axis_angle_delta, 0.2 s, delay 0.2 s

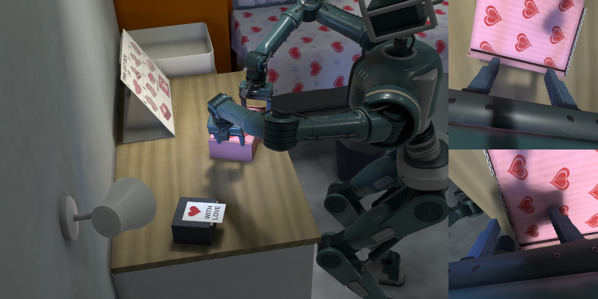R 473 -60 84, 2 -1 -100, 100 0 2, 76. L 522 117 85, 0 -40 -92, -100 -1 1, 70. Base. Camera 116 1440 1102, 25 -76 -60, -96 -26 -7

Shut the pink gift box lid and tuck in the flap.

right position: 0.2 -0.1 1.6; rotation: -0.05 0.62 -0.78 1.2; gripper: 7.6
left position: -0.1 0.1 -1.1; rotation: 0.98 0.14 0.10 1.4
base: 0.0 0.0 0.0
